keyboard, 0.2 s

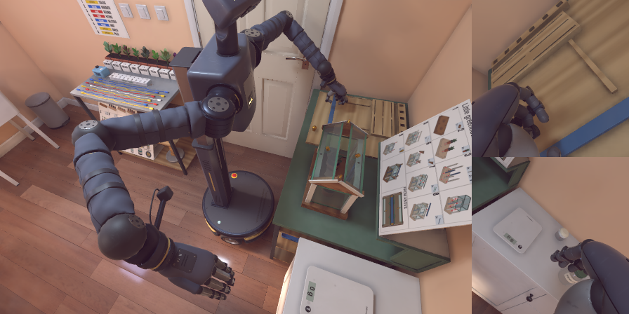R -113 555 111, 0 100 0, 96 0 -26, 96, tips 15 -12 123, 21 106 124, 4 106 125, -13 107 122, -28 104 102. L 492 852 1008, 0 100 0, -93 0 38, 19, tips 16 -23 106, 17 -71 108, 6 -44 74, -10 -40 66, -21 -39 60. Base. Camera 913, -6 79 61, 100 8 0

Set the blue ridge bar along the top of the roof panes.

L> f8
